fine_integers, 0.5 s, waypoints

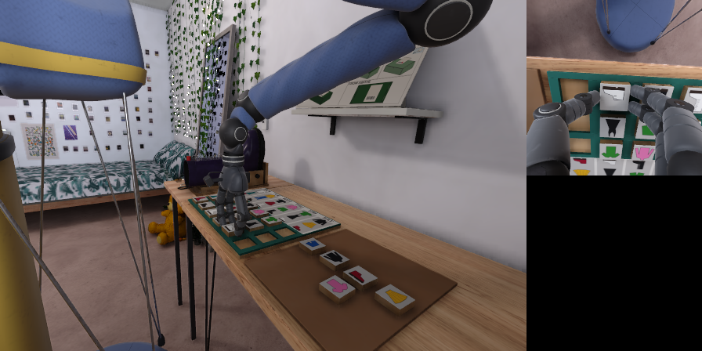R 366 -188 778, 0 0 -100, 18 98 0, 47, tips 0 -35 176, 15 35 178, -15 35 178. Camera -17 -719 1083, 66 71 -23, 74 -68 4
36587,-18850,77792,2817,31258,47,4699,0,-3456,17638,1517,3502,17777,-1517,3483,17791

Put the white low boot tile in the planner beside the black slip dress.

36588,-18876,78972,2963,31240,-15,5034,0,-3609,17639,1517,3661,17777,-1517,3646,17793
